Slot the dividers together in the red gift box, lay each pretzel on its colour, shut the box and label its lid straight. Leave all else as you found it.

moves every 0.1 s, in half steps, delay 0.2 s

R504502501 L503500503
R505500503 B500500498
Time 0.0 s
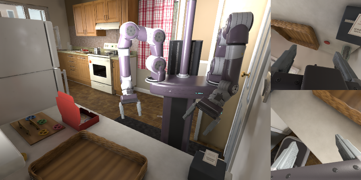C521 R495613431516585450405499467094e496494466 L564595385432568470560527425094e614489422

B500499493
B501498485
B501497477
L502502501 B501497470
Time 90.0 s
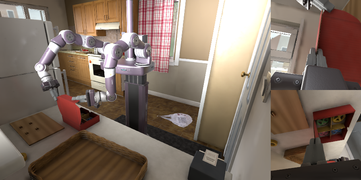C521 R371602466542586470558500581001e384502526 L405594449403500475500600500006e471524476

L504506507486500512524
L504504507
hold
hold
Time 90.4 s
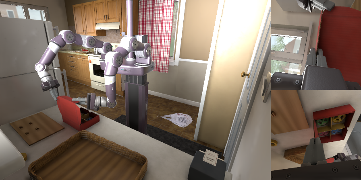C521 R371602466542586470558500581001e384502526 L405595449404484476488598483030e472535477

hold
hold
hold
hold
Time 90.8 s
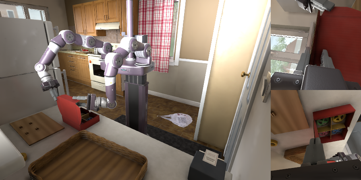C521 R371602466542586470558500581001e384502526 L405595449404484476488598483030e472535477

R518502514 L506500507
R520500514 L508500508e501520487
Le501520487
hold
hold
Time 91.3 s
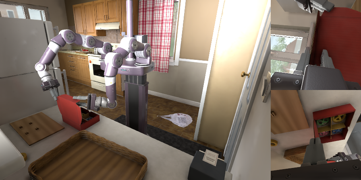C521 R371601466541586470558500581001e385501526 L406595449404484476488598483030e471535476

hold
L503500505503500497500
L503498505509502494506
L505496505518502487500
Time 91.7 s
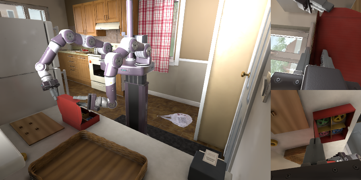C521 R371601466541586470558500581001e385501526 L406595449404484476488598484030e472535476

L507494504524502482508
L511492503530500478500
L511492503532500478500
L514490505532500478500
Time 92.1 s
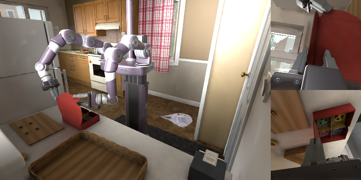C521 R371601466542586470558500581001e385501526 L407594450403500476500600501042e472524475

L516488506531500476500
L518486506531500476500
L520484505534502477503
L523480503534502477503
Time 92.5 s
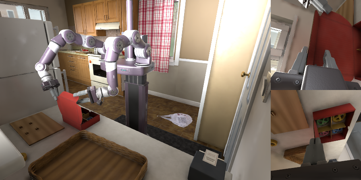C521 R371601466542586470558500581001e384501526 L409592450405519477515597521042e474513476

L525478502531500476503
L526476504531500476500
L525476502534500477497
L527478493534500477500
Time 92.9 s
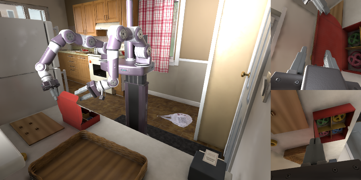C521 R371601466542586470558500581001e384502526 L414588450410540484530586542045e478497477

L527480483532502478500
L527486477531502476500
L525490475531500474496
L521494476531498474500
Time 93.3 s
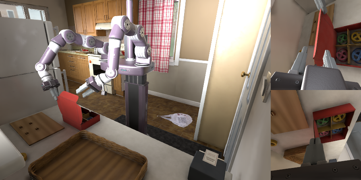C521 R371601466542586470558500581001e384502526 L419583447417556496543567560042e484486478

L515496476529498474500
L511502477528498472500
L509504477526498471496
L505510480526498471500
